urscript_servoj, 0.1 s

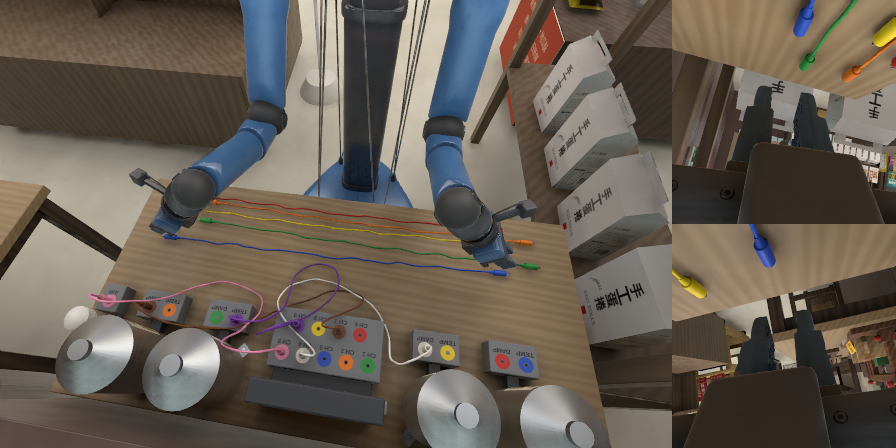R joints 8 17 98 -43 -103 -109, 525 -428 896, 1 -67 -74, 100 -5 6, 20. L joints -2 14 103 -47 -111 -102, 507 351 905, 1 69 -73, -100 -6 -8, 20. Torso joints 632. Base. Camera 817 39 1541, -47 -8 -88, -14 99 -2
servoj([0.1401, 0.3025, 1.7034, -0.7511, -1.7893, -1.8963]) # right
rq_move(200) # right
servoj([-0.0416, 0.2499, 1.8020, -0.8220, -1.9293, -1.7885]) # left
rq_move(200) # left
set_torso([0.632])
set_base([0.000, 0.000, 0.0000])

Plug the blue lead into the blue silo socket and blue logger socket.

servoj([0.1341, 0.2506, 1.6379, -0.8156, -1.6759, -1.8956]) # right
servoj([-0.0332, 0.2078, 1.7015, -0.8603, -1.8310, -1.7787]) # left
